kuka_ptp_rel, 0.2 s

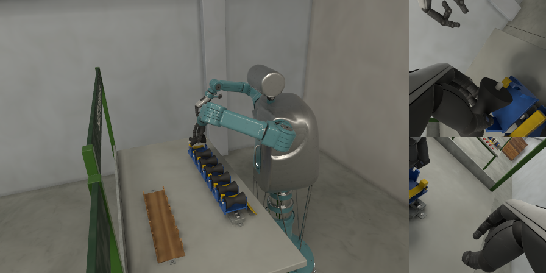R joints 140 93 -117 120 87 -67 13, 439 -401 192, 0 0 -100, 97 26 0, 15, tips 15 26 124, 15 68 126, 6 43 74. L joints 120 -5 -110 90 78 -41 32, 460 -162 143, 24 9 -97, -33 94 1, 23, tips 15 -27 125, 21 -63 125, 4 -66 126. Torso joints 277. Base. Camera 345 1341 849, 4 -91 -42, -100 -2 -5

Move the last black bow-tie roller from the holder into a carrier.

R: PTP_REL {A1 0.18, A2 0.12, A3 0.19, A4 0.13, A5 0.09, A6 -0.28, A7 0.00}
R: GRIP(15.2)
L: PTP_REL {A1 -0.72, A2 -0.58, A3 0.54, A4 -0.41, A5 -0.86, A6 -0.69, A7 0.39}
L: GRIP(8.0)
SET_torso({t1 -0.9})
